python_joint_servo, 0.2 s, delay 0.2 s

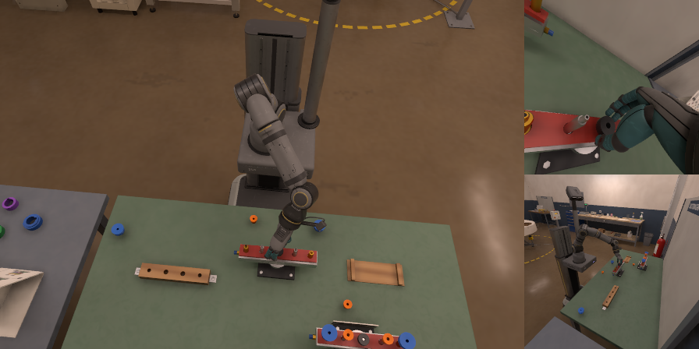R joints 24 29 53 104 110 -58 -82, 527 81 118, 0 0 -100, 81 -59 0, 32, tips 10 16 104, 18 61 105, 3 61 105. Torso joints 536. Base. Camera 900 58 1109, -54 -5 -84, -11 99 1
arm.servo_j([0.421, 0.511, 0.921, 1.818, 1.923, -1.007, -1.426])
arm.gripper.move(0.032)
arm.move_thumb(0.010, 0.016, 0.104)
arm.move_index(0.018, 0.061, 0.105)
arm.move_middle(0.003, 0.061, 0.105)
torso.move(0.536)
base.move(0.000, 0.000, 0.000)

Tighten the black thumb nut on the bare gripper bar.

arm.servo_j([0.822, 0.486, 1.151, 1.971, 2.005, -0.523, -2.177])
arm.move_thumb(0.012, 0.017, 0.104)
arm.move_index(0.018, 0.062, 0.105)
arm.move_middle(0.004, 0.062, 0.105)
